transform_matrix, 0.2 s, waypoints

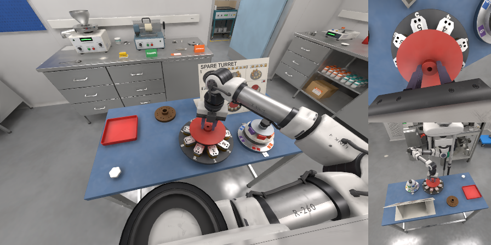R 578 -168 122, 0 0 -100, -34 -94 0, 35. Base. Head -9 49. Camera 248 -12 549, 65 -10 -75, -15 -99 0
matrix: 0.942 -0.337 0.002 0.578 -0.337 -0.942 0.005 -0.168 0.000 -0.005 -1.000 0.122; gripper: 0.035
base: 0.000 0.000 0.000
head: -0.149 0.851

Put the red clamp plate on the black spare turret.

matrix: 0.942 -0.337 0.002 0.577 -0.337 -0.942 0.004 -0.169 0.000 -0.004 -1.000 0.117; gripper: 0.026
